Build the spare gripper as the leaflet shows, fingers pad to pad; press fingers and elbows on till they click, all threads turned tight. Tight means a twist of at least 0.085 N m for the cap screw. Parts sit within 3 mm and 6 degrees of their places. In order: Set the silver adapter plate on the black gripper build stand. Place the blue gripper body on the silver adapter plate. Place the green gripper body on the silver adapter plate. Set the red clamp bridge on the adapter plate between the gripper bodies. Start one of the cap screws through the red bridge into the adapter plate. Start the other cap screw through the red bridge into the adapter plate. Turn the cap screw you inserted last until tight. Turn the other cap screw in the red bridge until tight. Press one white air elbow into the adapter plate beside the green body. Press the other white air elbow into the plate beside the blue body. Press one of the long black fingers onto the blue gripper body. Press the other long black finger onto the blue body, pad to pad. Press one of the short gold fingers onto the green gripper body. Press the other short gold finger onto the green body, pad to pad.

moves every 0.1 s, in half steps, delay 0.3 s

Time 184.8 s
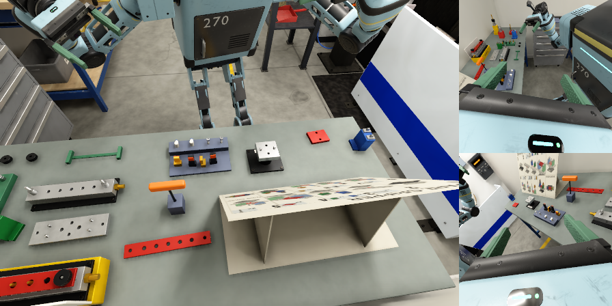C555 R429574377582540459448523418110e375616442 L543553402405531493500521598110e619597446

hold
B504503495
B514509482
B527517465
B538523451
B543526446
B541525448
B533521457
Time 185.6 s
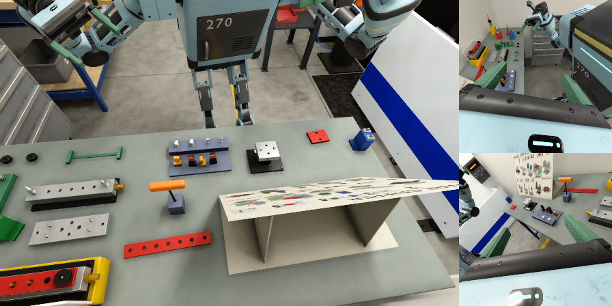C555 R428574377579539453442523422110e378616445 L543553394405531500507521598110e622597435

B521513471
B508505488
hold
hold
hold
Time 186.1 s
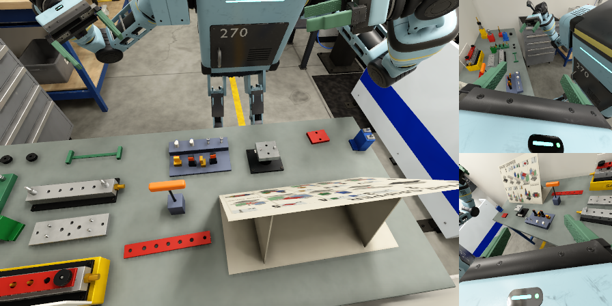C555 R429575375571540442431523432110e389616451 L545553373406531515522520595110e628597400

hold
hold
hold
hold
hold
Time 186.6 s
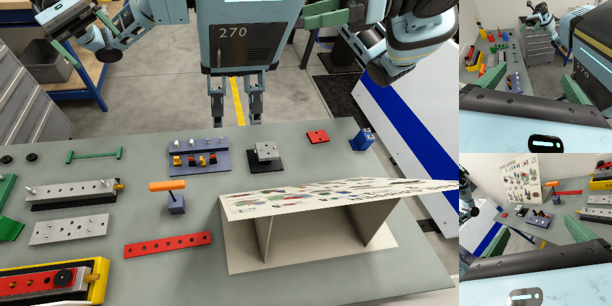C555 R428575375571540442431523432110e389616451 L544553374406531514521521595110e628597400

hold
hold
Re506510484
Re515520468
Re518522462
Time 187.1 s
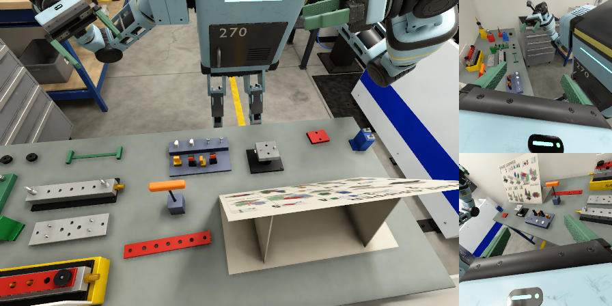C555 R428575375571540442431523432110e389616451 L544553374406531514521521595110e628597400

Re518520462
Re519520461
R500500497500502500464e518516462 L503500500500498500500
R498500482500512503500e509506475 L518510501501490496500
R495502461502524504500 L540520501504478493500
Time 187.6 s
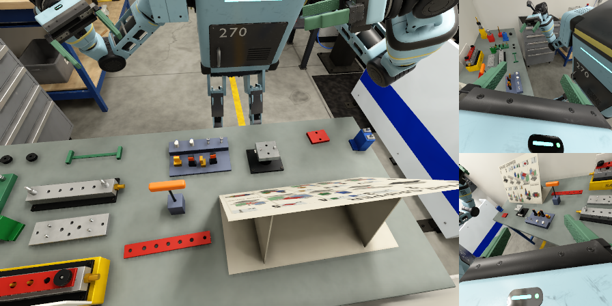C555 R428575375571540442431523432110e393621444 L544553374406531514522521595110e628597400

R493504437502540507500 L567532501504462490500
R487510418503552511500 L585542501506452487500
R484516405506562511500 L598548502511446485500
R479524398506568511500 L603550502513442485500
R480530403506566511500 L603552502514442488500e572484630
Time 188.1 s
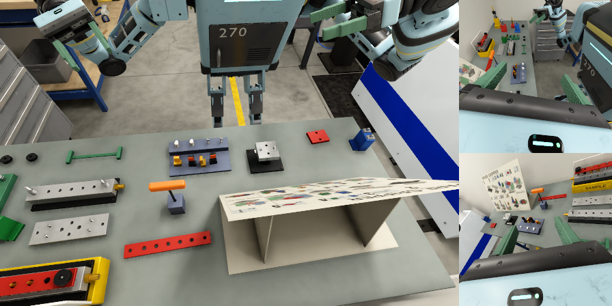C555 R426575365555543428416521449074e394621439 L554558374407537495502518598110e637598408

R483532412506562508500e467434462 L602550503514442488500e557478630
R485532424506554505500e476438452 L601548505515444489500e540480620
R484530437506546505500e486448447 L598546505515448489500e516506590
R486528450506536505500 L595548505517448494500e499530567
R490522461504528504500 L595546505518448495500e493534558
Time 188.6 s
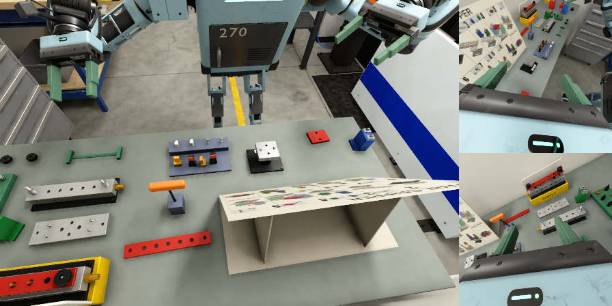C555 R422582340504551414401515505074e385608433 L582572375427550454451509587110e658595441

R493518472503522503500 L585542507517454496500e491530546
R495512479501518501500 L570534506513462498500
R494520473503522500500 L550526505510472498500
R490526461504530501500 L533516503506482500500
R490538445507538501500 L518510501503490500500
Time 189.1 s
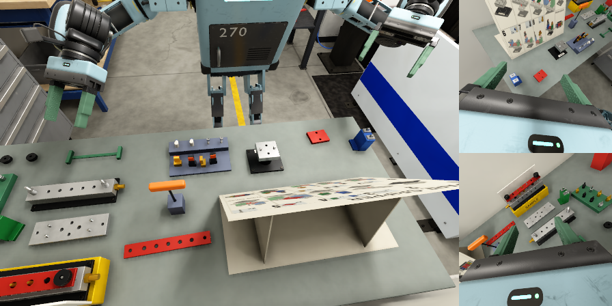C555 R419589328478555419406511533074e384597421 L606583376456562435418502557110e659600461

R490546437510546501500e568524413
R493550437510550501500e557492416
R493550439507548501500e540462426
R489552444506546500500e539456433
R489558444507546498500e552466434
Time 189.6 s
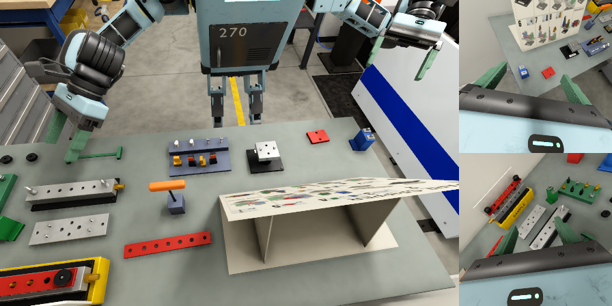C555 R416598315453560435423508563074e395603404 L613586377465564432411500546110e658604464

R490564442508546497500e567476432
R495564446507542495500e575484438
R496560453506538497500e579488445
R497556459504534496500e581488452
R497552465504528496500e580486456
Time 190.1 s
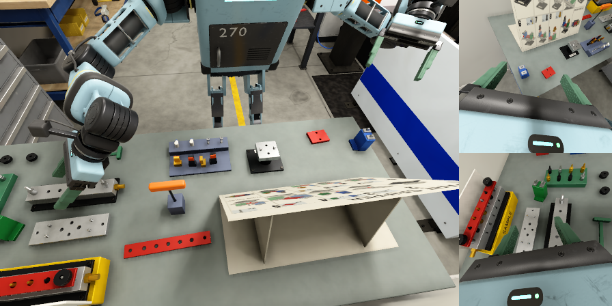C555 R414613299431564466457503590074e409594384 L613586377465564432411500546110e658604464

R499540472503522497500e571482467 L500500500
R501530482503514497500e554484476
R501518490500508497500e533490487
hold
hold
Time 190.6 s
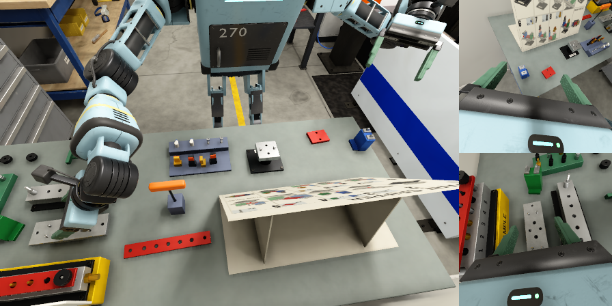C555 R413626290426567488484500599074e430589371 L613586377465564432411500546110e658604464

hold
hold
hold
R498520496
R494538495501498499500e511500497
R491546495e511500497
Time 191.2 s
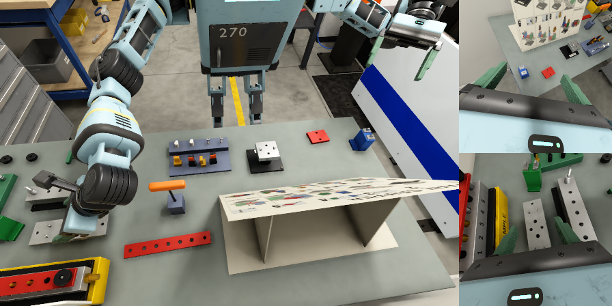C555 R413627289427567489486500599074e435588370 L613586377464564432411500546110e658604464

R486538495e511502497
R489534498e510504498
R493522499e507502498
R496510499
hold
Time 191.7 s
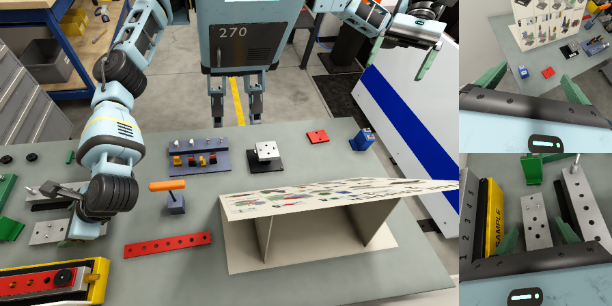C555 R411636288427568489485500599074e438589369 L613586377464564432411500546110e658604464

R500502500
R500500500500500500460
R500500500500500500460
R500500500500500500460
R500500500500500500460
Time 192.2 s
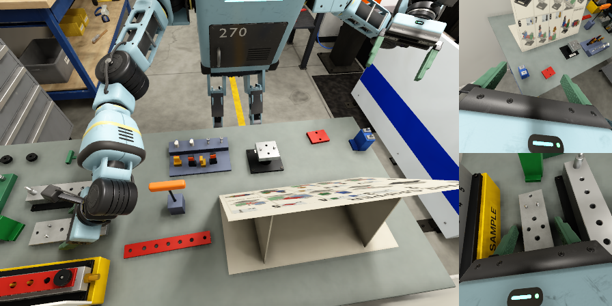C555 R410639287427568489485500599074e439589369 L613586377464564432411500546110e658604464

R500500500500500500490
R500500500500500500490
R500500500500500500490
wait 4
R500478500
R501454501e473472500
R506438503500496497500e455458505
R512438511500490494500e440456510
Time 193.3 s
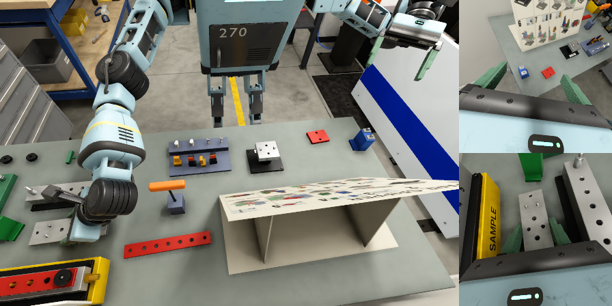C555 R410639287427568489485500599054e439589369 L613586377464564432411500546110e658604464

R524450521502480489500e422462521
R533464532506472484500e418472528
R542472540509466481500
R555468550512456475500
R565468562514448472500
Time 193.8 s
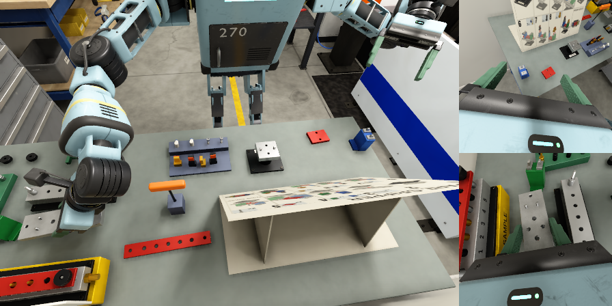C555 R413625290432571483477500597054e425580371 L613586377464564432411500546110e658604464

R574466570518442471500
R579468571523438472500
R580472567523436478500
R577476561523438483500
R568480553521446486500
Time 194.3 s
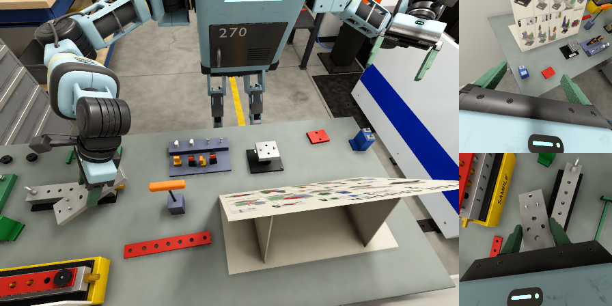C555 R428617304460586469438499578054e404576383 L613586377464564432411500546110e658604464

R557484544517454491500
R544490532511464494500
R534492522510472495500e501492499
R526496516508478497500e503492497
R528494517507480498500
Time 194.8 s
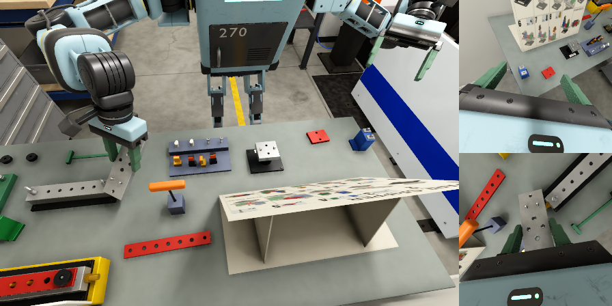C555 R446612320489596473407499536054e399574388 L613586377464564432411500546110e658604464

R538496526507470498500
R553492537507454498500
R567492545506442500500
R575492549503438500500
R569494543499442499500
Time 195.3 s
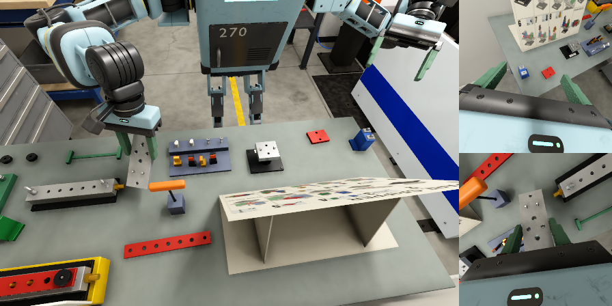C555 R455611326497598479401500512054e399573387 L613586376464564432411500546110e657604464

R557496535494452497500
R544496526494462497500
R534496520494472497500
R526496513496480496500
R526498513494480495500
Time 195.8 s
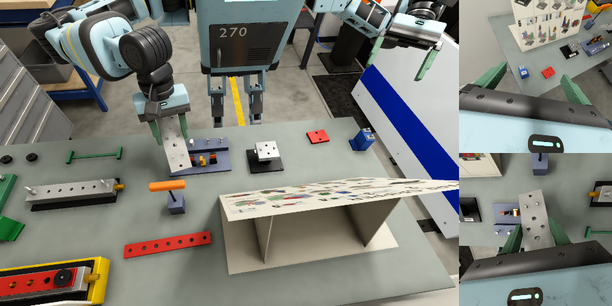C555 R473610337508598480408500461054e402574385 L613586377464564432411500546110e658604464

R539498519491468492500
R557500527488454489500
R574506532484442482500
R588510534482434475500
R592516532484430470500
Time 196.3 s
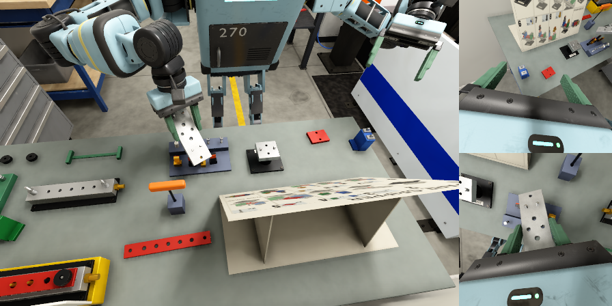C555 R482610342518596477421500439054e403575384 L613586377464564432411500546110e658604464

R592520529487430467500
R585522526488436465500
R575520522493444466500
R560516520499454472500
R548512516502462477500
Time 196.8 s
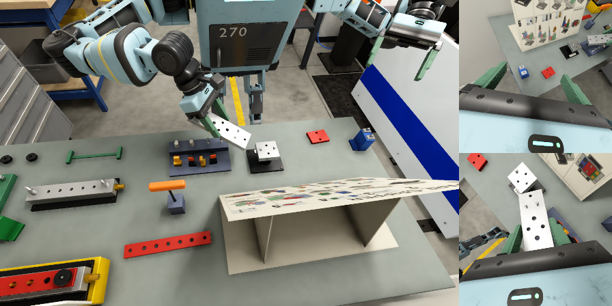C555 R505613350551585485471501404054e405584384 L613586377464564432411500546110e658604464

R532508510501474484500
R519504506499484489500
hold
R501500501
hold
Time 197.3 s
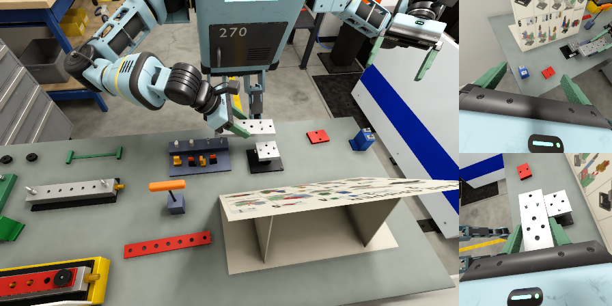C555 R520617355571570508511500401054e411594383 L613586377464564432411500546110e658604464

hold
hold
R515498487
R532500470
R550500456500498500500
R558498450
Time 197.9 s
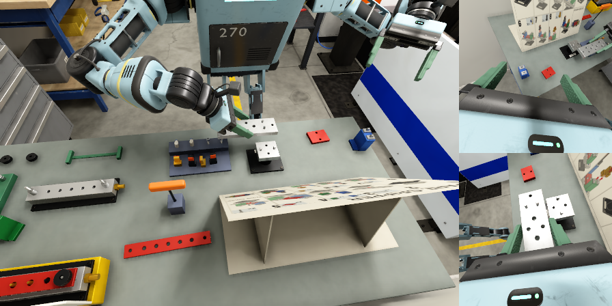C555 R521618355573568510514500401054e412595383 L613586377464564432411500546110e658604464

R552498455
R539502465
R522506479
R510510492
R501508499
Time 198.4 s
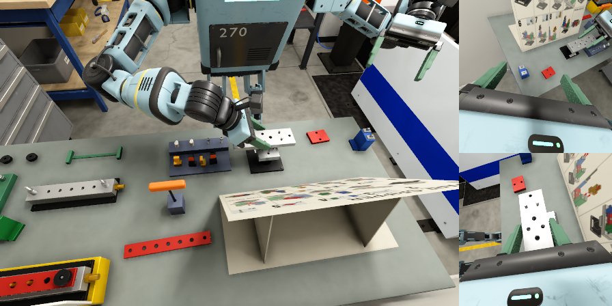C555 R533618345573568511515500401054e426595375 L613586376464564432411500546110e658604464

R500502500500500500500
hold
hold
hold
R499502501
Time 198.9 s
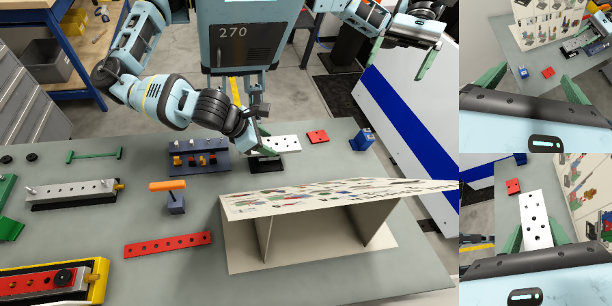C555 R536620342573568510514500401054e430596374 L613586377464564432411500546110e658604464

R499506501
R500508500
R500510500
R500498500
hold
hold
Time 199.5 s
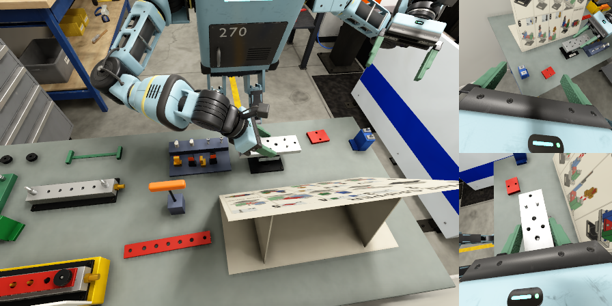C555 R536621342573568510514500401054e430597374 L612586377464564432411500546110e657604464

hold
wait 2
R500502500
R500506500
R500508500
R500510500
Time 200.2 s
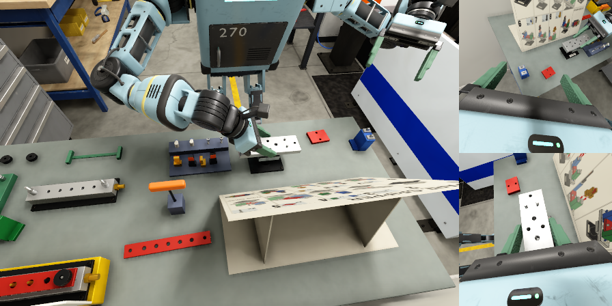C555 R536621342572568510514500401054e430596374 L613586377464564432411500546110e658604464

R500508500
R500510500
R500514500
R500498500500500500500
hold
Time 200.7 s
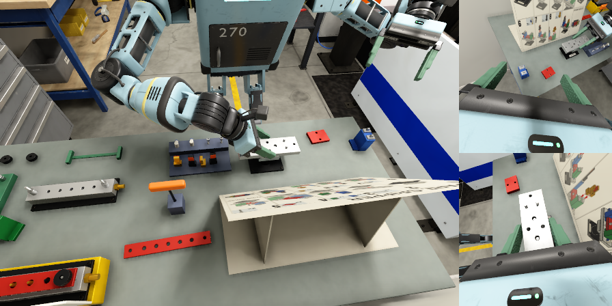C555 R536622342573567510514499401054e430597375 L612586377464564432411500546110e657604464

hold
hold
hold
R501500499500500500512
hold
hold
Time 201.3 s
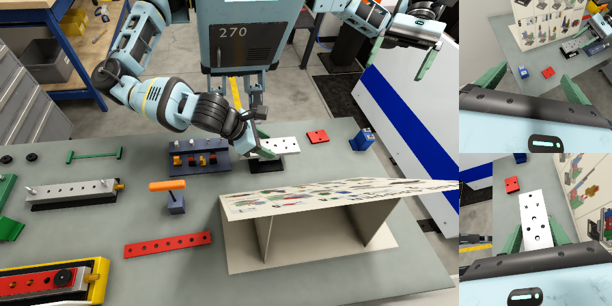C555 R536622342573567510514499401054e429598375 L613586377464564432411500546110e658604464

hold
R499500501 L500502500500502500460
R490482499 L501512493500510500460
R480462498500502500494 L505528483500524500460
R465452500500506500500 L509548473500540500473
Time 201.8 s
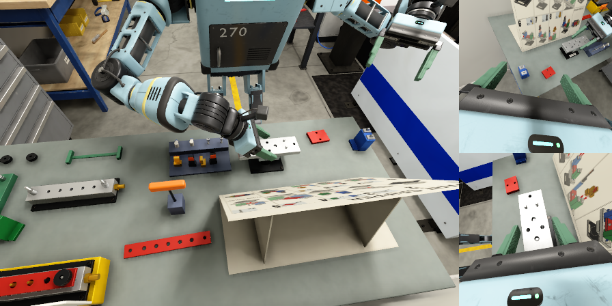C555 R536622341573567510514499401066e430598375 L613586377464564432411500546110e658604464

R448452504500512500500 L511564467501552499500
R427458509501522499500 L514574461501564499500
R409462512501532499500 L516580458500570497500e492504434
R400466515501536499500 L516578461500566497500
R399464516500534497500 L515570465500560497500
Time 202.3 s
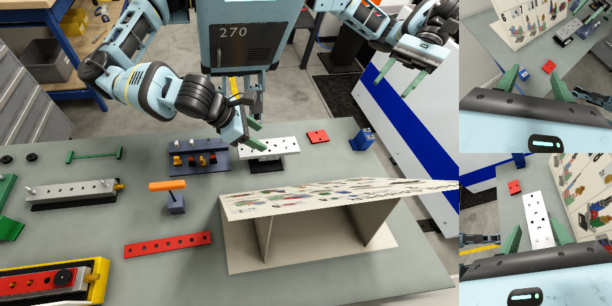C555 R527612342574567505507499400060e422593376 L614598370444565449432500574064e656606462

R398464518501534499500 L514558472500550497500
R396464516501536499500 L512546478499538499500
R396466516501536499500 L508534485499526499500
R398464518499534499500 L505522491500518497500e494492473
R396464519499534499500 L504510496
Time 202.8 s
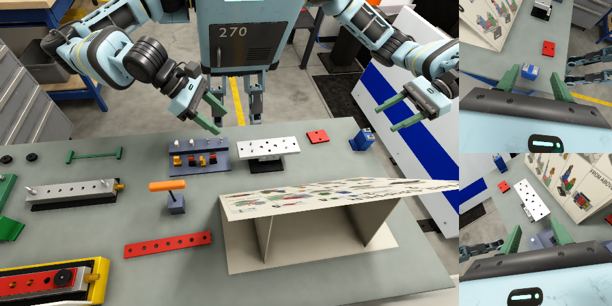C555 R499602347572566481475500403060e397586393 L618616361425565487482500598064e652607442

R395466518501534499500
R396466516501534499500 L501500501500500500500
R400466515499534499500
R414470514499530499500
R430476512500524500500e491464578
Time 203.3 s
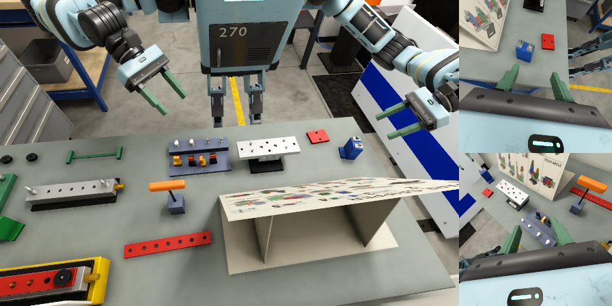C555 R471593352563565458444500417060e378572420 L619620359425566495493500600064e650607435

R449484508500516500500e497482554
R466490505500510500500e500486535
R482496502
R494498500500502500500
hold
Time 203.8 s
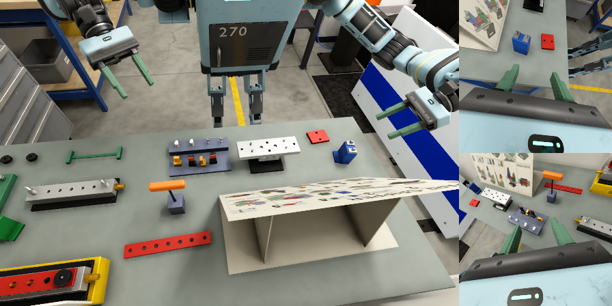C555 R452587355553564444427500431060e374559444 L619620359425566495493500600064e650606435

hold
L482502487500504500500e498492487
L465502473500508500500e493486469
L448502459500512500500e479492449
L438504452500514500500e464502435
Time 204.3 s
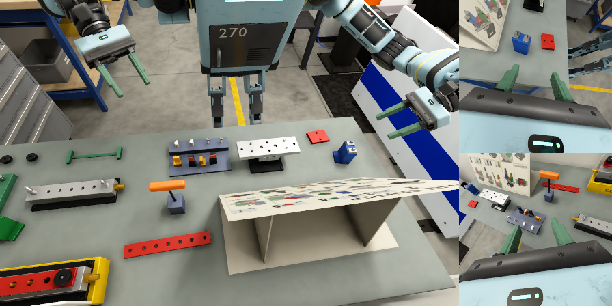C555 R451586355552564443426500433060e374558447 L619620359425566495493500600064e650607435

L441504455500512500500
R500498500 L451502461499510499500
L466502475499508499500
L479500484500506500500
L491500492
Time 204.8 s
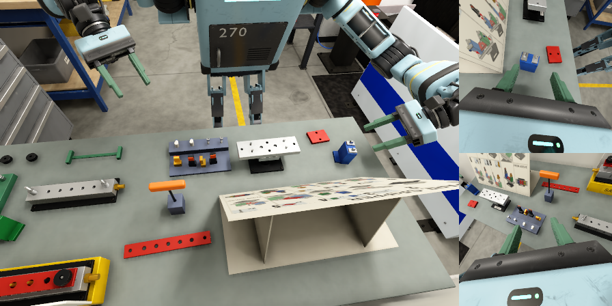C555 R451587355552564444426500433060e374558447 L605621348425565504505500600064e644605422

hold
L500500500
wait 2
L486520501
L475538501
L469548502
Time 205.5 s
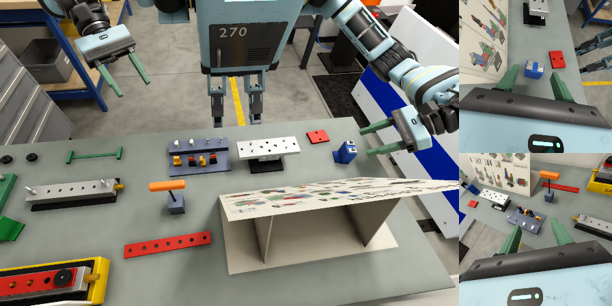C555 R451586355552564444426500433060e374558447 L601621345425566506508500600064e640605416

L469544502499498499500
L475536504
L483524504
L492512500
hold
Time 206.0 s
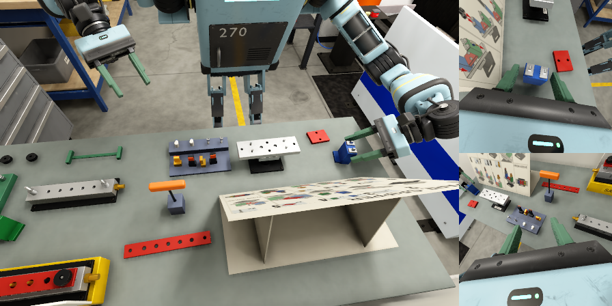C555 R451586355552564444426500433060e374558447 L594631345425566506508500600064e638610417

hold
L500500500500500500460
L500500500500500500460
L500500500500500500460
L500500500500500500460
L500500500500500500490
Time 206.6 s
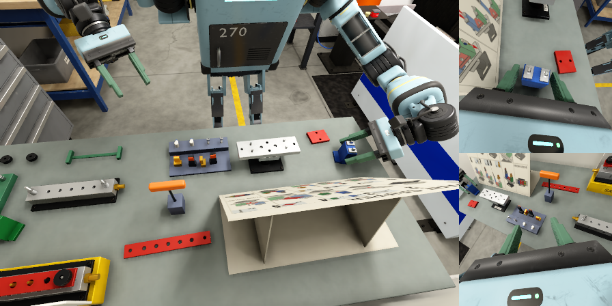C555 R451586355552564444426500433060e374558447 L592633346425566505507500600056e637611418

L500500500500500500490
L500500500500500500490
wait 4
L499480499
L494460497
L476450494500498500500
L454452491500494500500
L431458486500490500500
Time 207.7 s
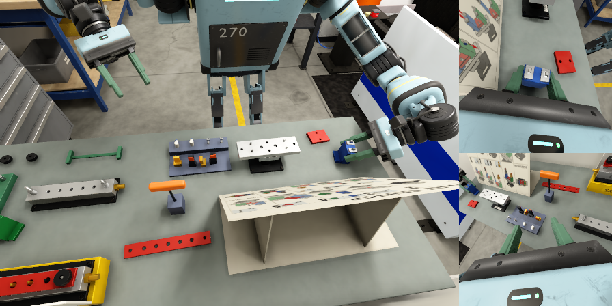C555 R451586355552564444426500433060e374558447 L592632346425566505507500600044e637611418

L417460481499488501500
L410462480499488501500
L410462480501488501500
L414464482501488501500
L418466483500488500500e460502469
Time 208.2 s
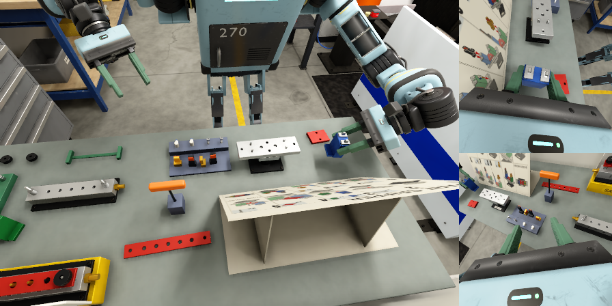C555 R451586355552564444426500433060e374558447 L578620343425566500501500600044e634610414

L431470486499490501500
L444474490499492501500
L461484492
L476490494500498500500
L489494498500498500500
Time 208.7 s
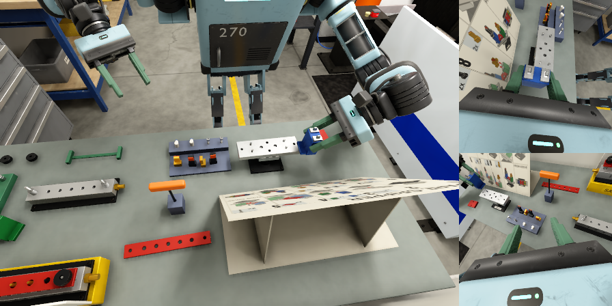C555 R451586355552564444426500433060e374558447 L556611338425566492490500599044e625610405

hold
hold
hold
hold
L486500512
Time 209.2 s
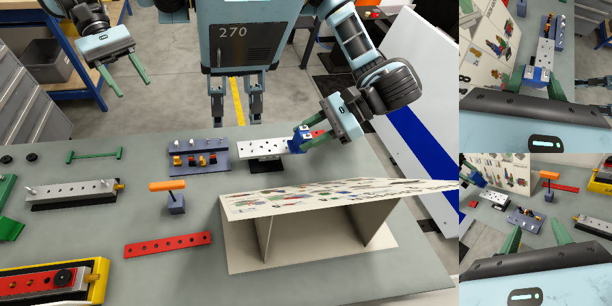C555 R451586355552564444426500432060e374558446 L550608337425566490487500599044e622609403

L473502524500498500500
L468504530
L470506527
L482512516
L492512506
L499508501
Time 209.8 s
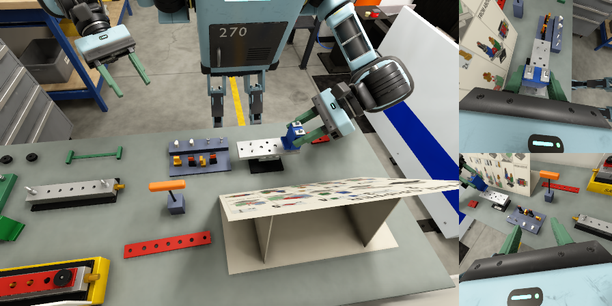C555 R451586355552564444426500433060e374558447 L545609341426566489486500599044e621611404

hold
L500500500500498500500
L500498500
hold
hold
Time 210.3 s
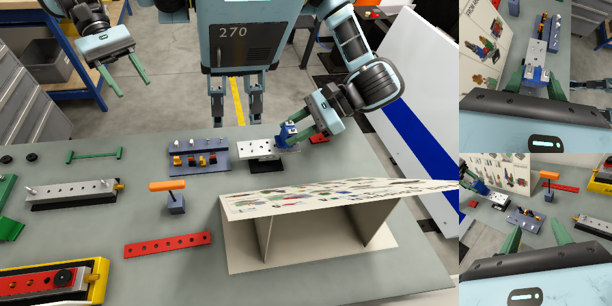C555 R451586355552564444426500433060e374558447 L543611343426566489486500599044e621613405

L501502501
L501506501
L500510500500502500500
L500510500
L500508500
L499510501
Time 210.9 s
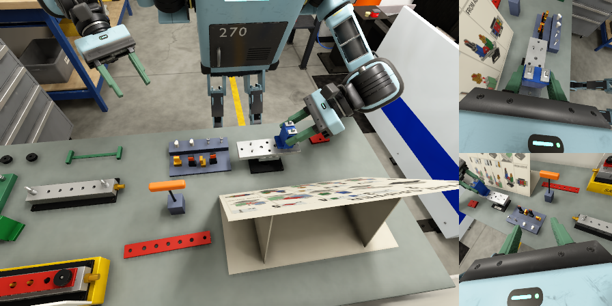C555 R451586355552564444426500433060e374558447 L543612343426566489485500599044e621613406

L499508501
L500508503
L501510501500500500500
L500500500500500500500
hold
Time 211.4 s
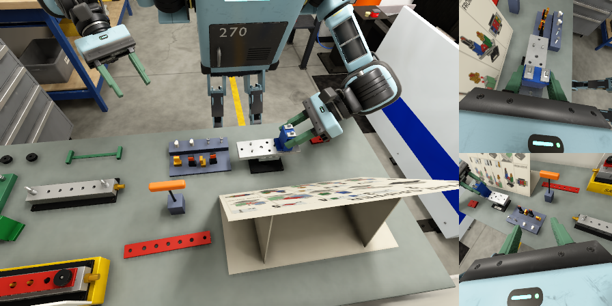C555 R451586355552564444426500433060e374558447 L543614343426566489486500599044e621614406

hold
hold
hold
L500500500500500500512
hold
hold
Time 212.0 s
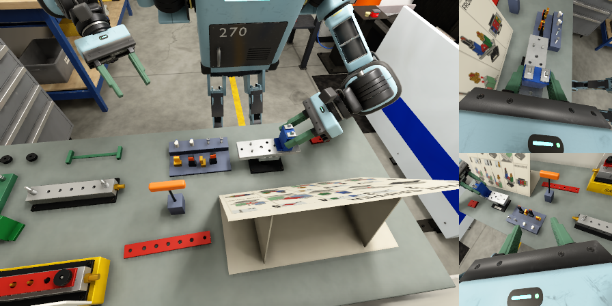C555 R451586355552564444426500433060e374558447 L543614343426566489486500599044e621614406

hold
R500500500500500500477
R488504489501504501500 L507490501
R470512476503510503500 L519474503500500500503
R448520459504516504500 L531462507500498500500
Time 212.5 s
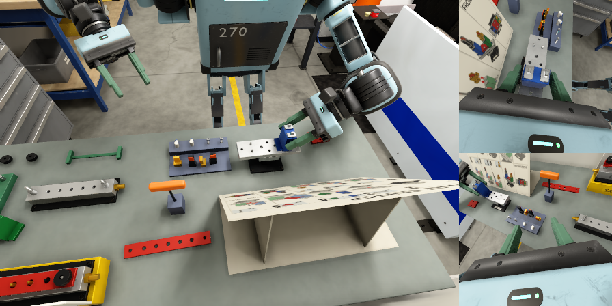C555 R451586355552564444426500433060e374558447 L543614343426566489486500599056e621614406

R429528441506522505500 L542458511500494500500
R419532432506526505500 L553462519500486500500
R414534431507528507500 L565466529501476501500
R414534431509530505500 L576472539500470503500
R414534431509530505500 L583472543499466501500
